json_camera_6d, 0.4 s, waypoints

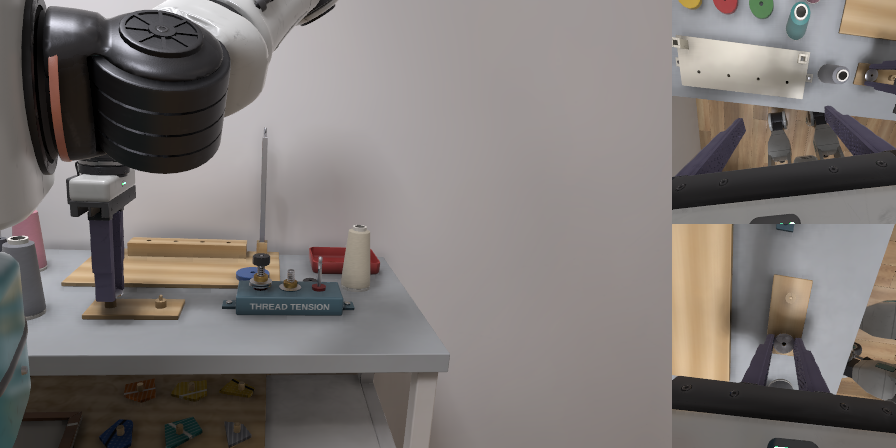R -324 90 712, -6 97 24, 12 25 -96, 32. L -526 -60 559, -6 97 24, 92 -3 38, 128. Base. Camera 316, 6 -97 -24
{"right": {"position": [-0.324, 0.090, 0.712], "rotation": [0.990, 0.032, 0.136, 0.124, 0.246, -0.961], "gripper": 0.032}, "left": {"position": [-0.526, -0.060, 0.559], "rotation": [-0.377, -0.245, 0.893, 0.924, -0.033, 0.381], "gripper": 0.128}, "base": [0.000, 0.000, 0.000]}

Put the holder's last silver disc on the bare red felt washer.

{"right": {"position": [-0.251, 0.027, 0.712], "rotation": [0.990, 0.031, 0.136, 0.124, 0.246, -0.961], "gripper": 0.026}, "left": {"position": [-0.526, -0.060, 0.558], "rotation": [-0.377, -0.245, 0.893, 0.924, -0.033, 0.381], "gripper": 0.128}, "base": [0.000, 0.000, 0.000]}
